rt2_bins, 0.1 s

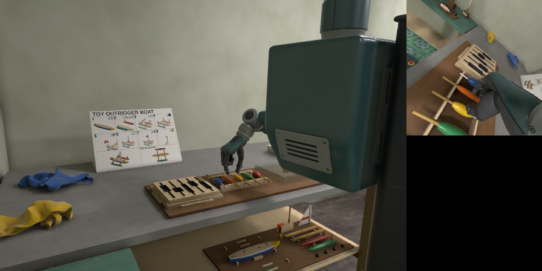R 586 -193 69, -2 0 -100, 8 100 0, 16, tips 15 25 124, 15 68 125, 6 43 74, -10 40 66, -22 39 59. Base. Camera -253 473 422, 83 -52 -20, -53 -85 1

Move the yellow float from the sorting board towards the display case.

0 128 128 124 128 127 126 214 128 128 128 128 128 128 128 128 128 128 128 128 128 128 128 128 128 128
